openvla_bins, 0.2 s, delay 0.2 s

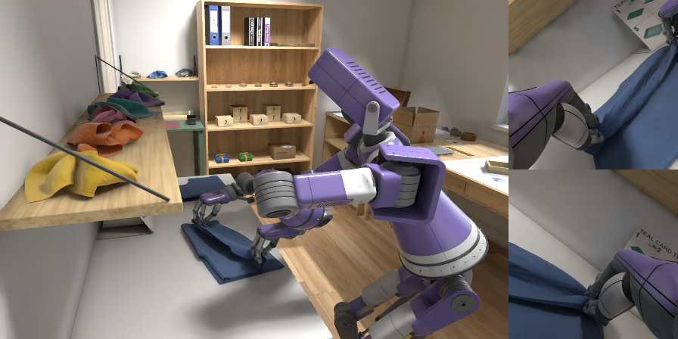R -193 190 1304, -47 88 9, -77 -36 -52, 1, tips 15 36 125, 22 51 126, 4 53 126, -13 48 122. L 12 260 1098, -43 88 21, 87 34 35, 0, tips 16 -37 125, 22 -52 126, 6 -50 125, -12 -47 122. Base. Camera 1460, 2 -94 -33

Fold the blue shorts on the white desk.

129 130 129 128 128 128 0 128 128 128 128 128 128 128 128 128 128 128 128 128 132 130 128 128 128 0 128 128 128 128 128 128 128 128 128 128 128 128 128 128 128
